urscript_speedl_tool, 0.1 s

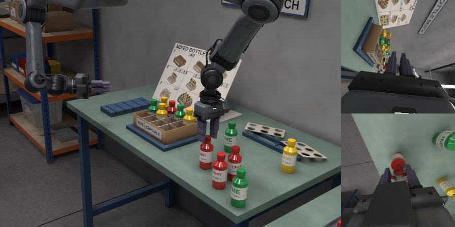R 139 586 1278, 0 100 0, 79 0 61, 44. L -247 535 1630, 100 0 5, 0 -100 0, 14. Base. Camera 704, 1 37 93, 100 -3 0

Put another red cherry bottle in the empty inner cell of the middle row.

speedl(in_tool([0.001, 0.001, 0.012, 0.00, 0.00, 0.00]), a=5) # right
rq_move(204) # right
speedl(in_tool([0.000, 0.000, 0.000, 0.00, 0.00, 0.00]), a=5) # left
rq_move(218) # left
set_base([0.000, 0.000, 0.00])
